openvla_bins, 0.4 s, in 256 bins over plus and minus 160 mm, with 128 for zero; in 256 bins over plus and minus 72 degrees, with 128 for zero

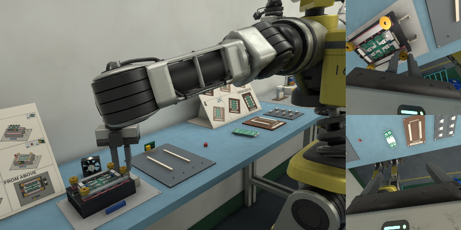R 396 -266 1023, 7 96 28, 75 -24 62, 110. L -141 145 725, 7 96 28, 100 -7 -2, 23. Base. Camera 428, -7 -96 -28

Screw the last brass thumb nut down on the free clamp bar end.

128 128 128 128 128 128 255 128 132 129 128 128 128 25 128 128 128
